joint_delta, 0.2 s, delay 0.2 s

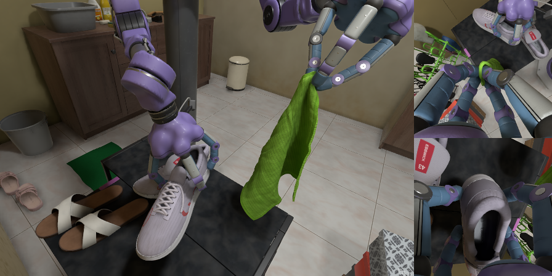R joints 26 -10 67 42 -105 29, 653 -81 153, 8 31 -95, 98 13 13, 85, tips 0 -55 177, 51 2 177, 5 49 177, -64 -4 178. L joints 43 4 76 90 -132 107, 725 137 434, 16 -59 -79, -73 -61 31, 0, tips 0 6 180, 14 -6 179, 2 -13 181, -11 -2 182. Camera 1047 -163 572, -77 23 -60, 25 97 5

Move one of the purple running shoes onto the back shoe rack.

R586497260398729377485t501519494i473480489m485480493r522518494 L500501500501500500500t500471481i463506473m498541469r541502467
